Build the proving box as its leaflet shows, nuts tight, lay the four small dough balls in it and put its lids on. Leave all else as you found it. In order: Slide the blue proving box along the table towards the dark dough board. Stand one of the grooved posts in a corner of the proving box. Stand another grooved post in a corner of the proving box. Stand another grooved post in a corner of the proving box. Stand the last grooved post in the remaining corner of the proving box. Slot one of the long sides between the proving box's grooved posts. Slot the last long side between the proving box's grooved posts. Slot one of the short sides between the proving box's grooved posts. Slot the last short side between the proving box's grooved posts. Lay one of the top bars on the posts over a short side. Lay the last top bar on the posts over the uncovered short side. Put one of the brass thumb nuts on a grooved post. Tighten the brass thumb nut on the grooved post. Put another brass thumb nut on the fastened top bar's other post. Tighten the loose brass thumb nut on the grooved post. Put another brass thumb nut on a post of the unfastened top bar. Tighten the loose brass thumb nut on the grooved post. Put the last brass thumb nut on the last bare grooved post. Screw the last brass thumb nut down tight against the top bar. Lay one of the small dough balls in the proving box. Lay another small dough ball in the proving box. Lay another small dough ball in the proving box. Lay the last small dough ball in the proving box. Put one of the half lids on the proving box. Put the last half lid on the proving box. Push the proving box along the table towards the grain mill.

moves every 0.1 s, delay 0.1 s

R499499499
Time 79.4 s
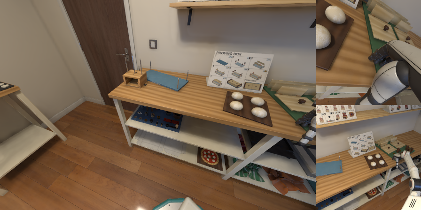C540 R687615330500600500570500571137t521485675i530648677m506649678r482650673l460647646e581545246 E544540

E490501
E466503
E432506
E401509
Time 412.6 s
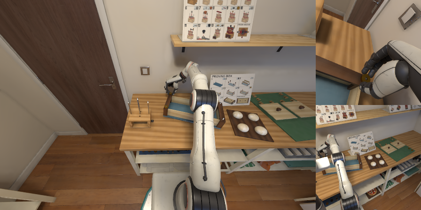C544 R532652448499600500412500547021t521545677i534587679m509588679r486557593l470556584e549578335 E500544

Rr500500496l501501496
R499499499t501513497i499495499m500493498r500500496l501501496
R499499499500507500500r500500496
R499499499500519500500m500493497r499501496l500501497
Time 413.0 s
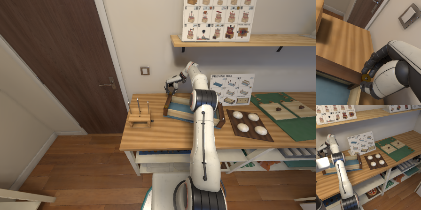C544 R532653448499600500412500547019t521547677i534586678m508588678r486557588l470557579e549578335 E500544

R499499499500527500500t501516495i499494498m500492497r499501496l500501497
R499499499501532499500t502518495r500501496l500501497
R499499499501535499500t502519494i499493498m500491496r500501497l500501497
R499499499501533499500
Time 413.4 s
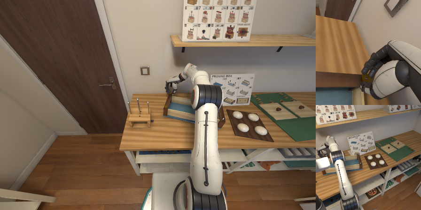C544 R532653448499600499434500575019t521546677i534585678m509587678r486558583l470558575e545566327 E500544

R499499499501529499500r499502498l500501498
R499499499501526499500
R499499499501524499500
R500499499501522499500r500502499
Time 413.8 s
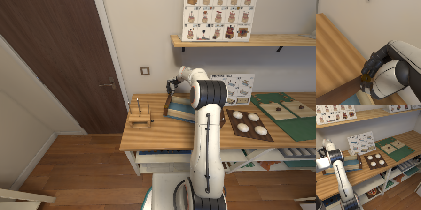C544 R532653448498600499474501597019t521547677i534585678m509588678r486560580l469559572e541557320 E500544

R500499499501521498500
R499499500500521498500
R500499500500522499500
R500499500500524499500
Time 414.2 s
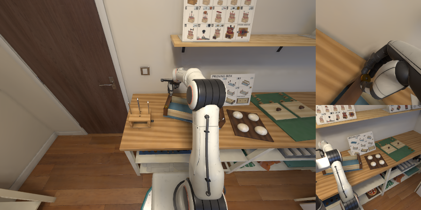C544 R532653448499600500506500600019t521547677i534585678m509588678r486561579l469559572e537554317 E500544

R500499499500526499500
R500499500500530498500
R500499500500535498500
R501498500499538498500
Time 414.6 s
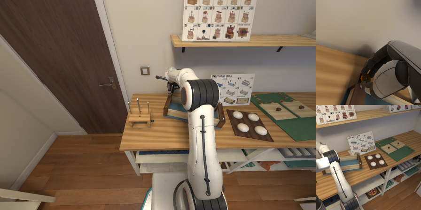C544 R532653448498600500544501590019t521547677i534586678m509588678r486561579l469559572e532556318 E500544

R501498500499540499500
R501498500499538499500
R501498500499534498500t503518494i498493497
R502498500499531498500t503515496i498494498m500493497
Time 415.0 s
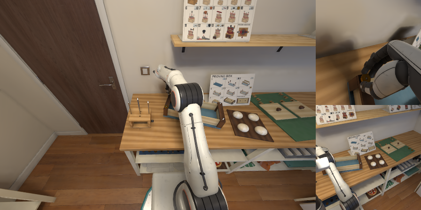C544 R532653448498600500586501552019t521547677i534586678m509588678r486561579l469559572e525566326 E500544

R501498499499522499500t501506498i499498499m500497499
R501498499499512500500t499500500i501500500m500501500
R502497499500505500500t500499500i500501500m500501500
R502496499500500500500t500498500i500502500m500501500
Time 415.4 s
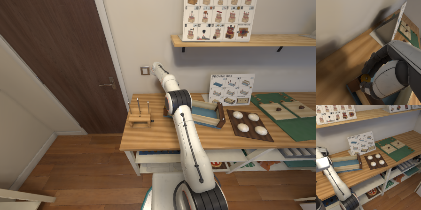C544 R532653448499600500598501520021t521546677i534587678m509589678r486561579l469559572e521579335 E500544

R501494498499489499500t500498500i500503500m500502500
R501495498499478500500t500496500i500505500m500504500r500499501l500499501
R501495497500471500500r500498506l500498505
R501497497501466501500i499502500m500501500r500498505l501496506
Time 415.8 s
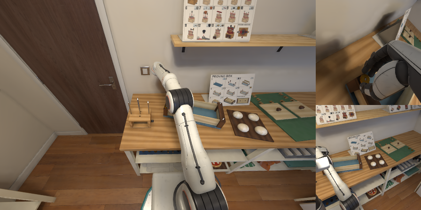C544 R532651448500600499594500535027t521543677i534590678m509592678r486561579l469559572e523573331 E500544

R500498498501463501500t501500500r500498509l501498507
R501498498501462501500r500500505
R501498498501462501500r500501505l501500503
R502498498501465501500r500500503l501500502
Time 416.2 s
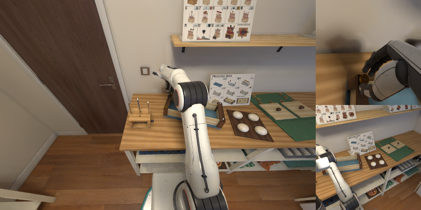C544 R532651448501600498563501578031t521541677i534592678m509593678r486558589l469556580e528559321 E500544

R502499498501469502500l501500502
R501499499501473502500r500499502l500500503
R502499499501476502500r500499502
R502498499501478502500
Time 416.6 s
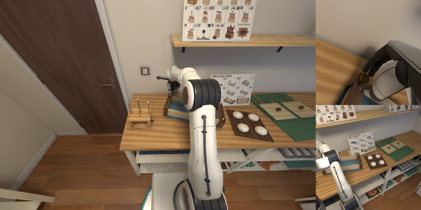C544 R532651448501600498520501598030t521541677i533592678m509593678r486558592l470556583e534554317 E500544

R502498499501478502500
R502499499501478502500
R501499499501477502500
R501499500500476502500
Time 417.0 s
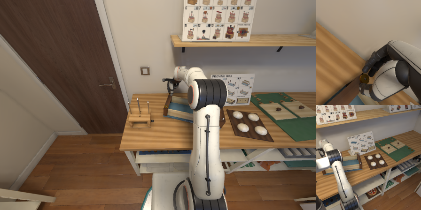C544 R532651448501600499491501600030t521541677i533592678m509593678r486557593l469556584e539555317 E500544

R501499500500475501500
R501499499500473502500
R501499499500469502500
R501499500500465502500
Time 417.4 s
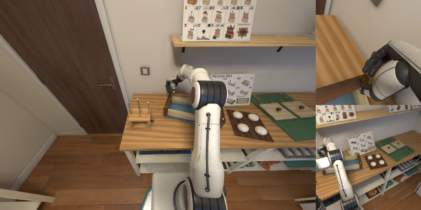C544 R532651448501600500451501587030t521541677i533592678m509593678r486557593l469556584e543560322 E500544

R501502500500467502500
R501505499499472502500t500502500i500499500m500497500
R501505499499481501500t500506500i500496500m500494500
R500504499499490501500i500496500m500494500
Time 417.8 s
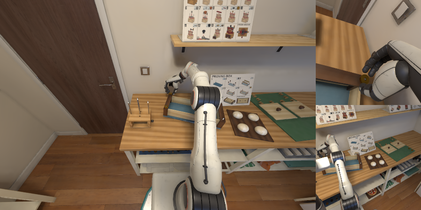C544 R532651448500600501416500555029t521541677i533592678m509592678r486557593l469556584e548573332 E500544

Rt500505500i500495500m500494500
Rt500500499i500495500m500499499
Rt500504499i500499500m500497499
Rt501511497i499498499m500495498r500500498l501500498
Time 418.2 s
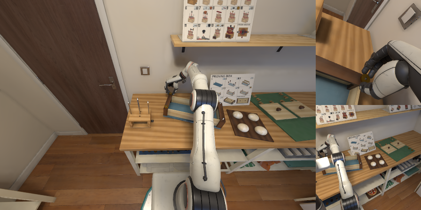C544 R532652449500600500412500547022t521544677i534587678m509587679r486557593l469556584e548578335 E500544

Rt502518496i499495498m500492497r500500496l501501496
Rt502520494i499493497m500490496r500500496
Rr500500496l501501496
R499500499500510500500r500500496l501501497
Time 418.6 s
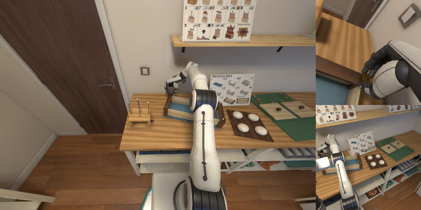C544 R532653448500600500412500547019t521546677i534587678m509587678r486557590l470556581e548578335 E500544

R499499499500522500500m499490496r499500496l501501497
R499499498500529500500r499501496l500501497
R499499498501534500500
R499499499501535499500t502518495r500501496l500501497
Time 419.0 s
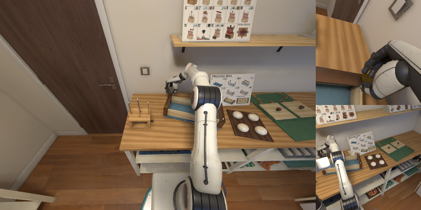C544 R532653449499600499423500564019t521547677i534587677m509587678r486557586l470558577e546569329 E500544

R499499499501532499500
R499499499501529499500i498493498r500501497l500501497
R499499499501526499500
R499499499501523499500r500502498
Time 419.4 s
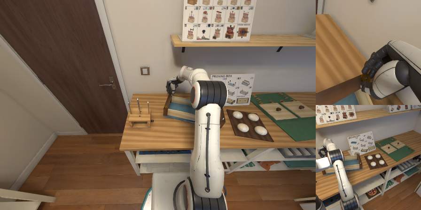C544 R532653448499600499468500595019t521547677i534587677m508587678r486559581l469559573e541558320 E500544

R499499499501522499500
R500499499500522499500
R499499499500521498500
R500499499500522498500
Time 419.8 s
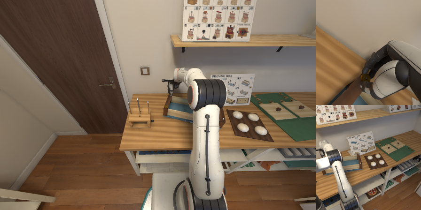C544 R532653448498600499501501600019t521547677i533587677m508587678r486560579l469559572e537555317 E500544

R500499499500523499500
R500499499500526499500
R500499500500531499500
R500499500500535498500
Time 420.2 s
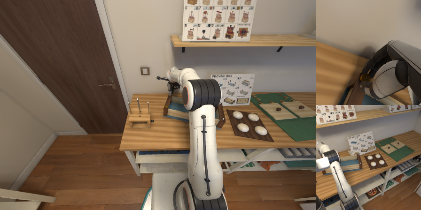C544 R532653448498600499536501593019t521547677i533587678m508587678r486560579l469559572e533555317 E500544

R500498500500538498500
R500499500500541498500
R501498500500539499500
R501498500499534499500
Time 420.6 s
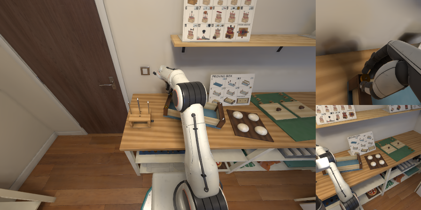C544 R532653448499600500580501560019t521547677i533587677m508586678r486560579l469559572e526563325 E500544

R501498499499529499500t501512497i499495499m500494498
R501498499499519499500t500503500i500499500m500499500
R501498499499510499500t500499500i500501500m500501500
R501497499t500499500i500501500m500501500
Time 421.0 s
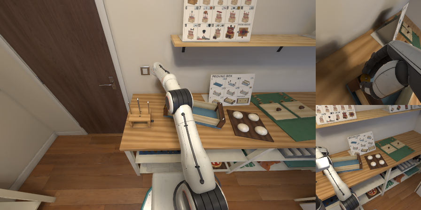C544 R532653448499600500597501523020t521546677i534588678m508587679r486560579l469559572e522577334 E500544

R501496499500497500500t500499499i500502499m500502499
R501494499500485500500t500498499i500503499m500502499
R501494498500475500500t500497500i500504500m500504500
R501495498500468501500t500496500i500502501m500503500r500499502l500499502
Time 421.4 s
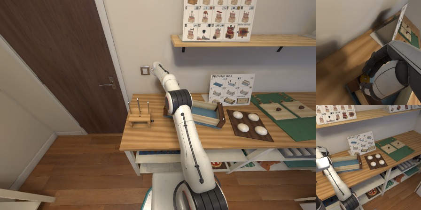C544 R532652448500600499596500528025t521544676i534590677m508590678r486560579l469559572e522576333 E500544

R501497498501464501500t500498500i500500501r500496504
R501498498501461501500r500498508l501497507
R501499498501462501500r500499506l501499504
R501499498501463501500r500500505l501498508
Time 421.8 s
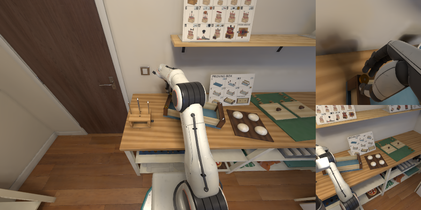C544 R532651448500600498569501572030t521541676i534592678m508592678r486557584l469557576e527560322 E500544

R501498498502467502500r500500503
R502498498502471502500r500500503l501498504
R502498499501475502500r500500503l501500502
R501498499501477502500r500500503
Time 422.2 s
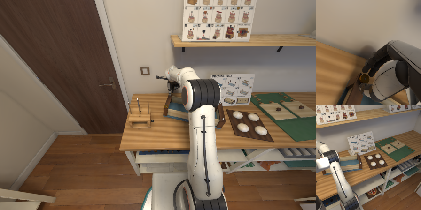C544 R532651448501600499526501597030t521541676i534592678m508592678r486557590l470555583e534554317 E500544

R502498499501478501500r499500503
R502499499501478501500
R501499500500478502500
R501499500500477502500
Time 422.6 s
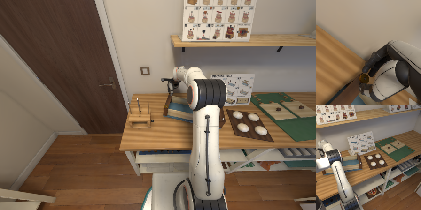C544 R532651448501600500492501600030t521541676i534592678m508592678r486557593l470556584e538554317 E500544

R501498499500475502500
R501499499500473502500
R501499500500471502500
R501500500500468502500
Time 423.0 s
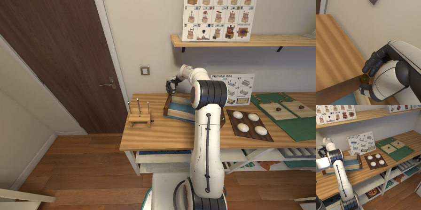C544 R532651448501600500456501590030t521541676i534592678m508592678r486557594l470556584e542559321 E500544

R501500500500466502500
R501503499500470502500
R501505499499476501500t500503500i500496500m501496500
R501504499499485501500t500504500i500495500m501495500
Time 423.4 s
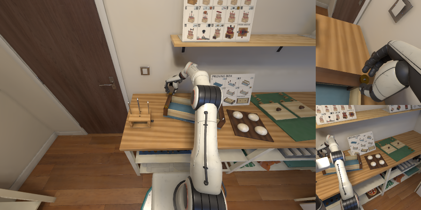C544 R532651448500600501419500559030t521541676i534592678m508593678r486557594l470556584e547571331 E500544

R500502499499493501500t500504500i500495500m500495500
R499500499499498501500t500504500i500494500m500499500
Rt501503499i500498499m500498499
Rt501510497i499496498m500495498r500501496l500500497
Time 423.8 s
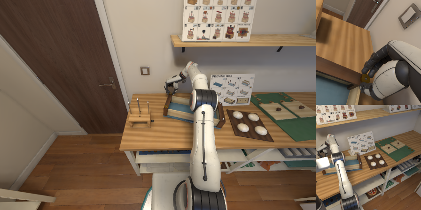C544 R532652449500600500412500547022t521544677i534587679m509588678r486557594l470556584e548578335 E500544

Rt502514496i499495498m499493497r500500496l501500496
Rt501511497i499496499m500495498r500500496
Rt501511497i499495499m500494498r500500496l501501496
R500500499500503500500r500501496
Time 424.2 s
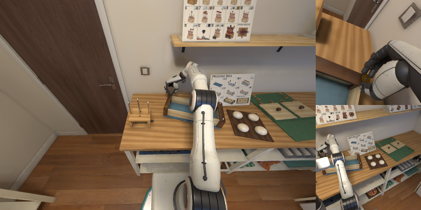C544 R532653448500600500412500547020t521545676i534586678m509587677r486557590l470556581e548579336 E500544

R500500499500515500500r500501496l501501497
R500499498500526500500r500501496l500501497
R500499498501531500500t501513497i499495498r500501496l500501497
R500500498501534499500t502515496i499494498m499493497r500501496l500501497
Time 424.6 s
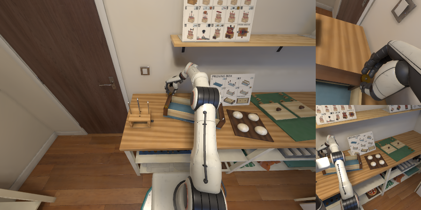C544 R532653448499600499423500564020t520545676i534585678m509587678r486558585l470557577e547571331 E500544

R500499498501533499500t503516496i499493498m499492497l500501497
R499499499501531499500r499502498
R500500499501527499500m500492497r499502498l500501499
R500500499501525499500l500501499
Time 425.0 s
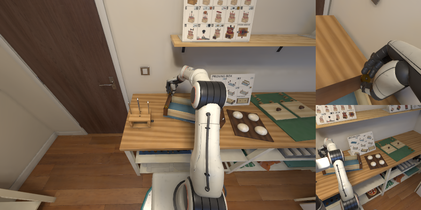C544 R532653448499600499457500590019t520546676i534585678m508587678r486559581l469559573e542559321 E500544

R500499499501523499500
R499499499501521498500
R500499499500521498500
R500499499500521499500
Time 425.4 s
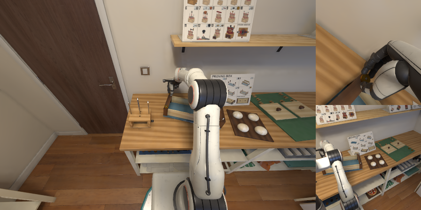C544 R532653448499600500496500600019t520546676i534585678m508587677r485560580l469560572e538555317 E500544

R500500499500523499500
R500499499500525499500
R500499499500529499500
R500499500500534498500
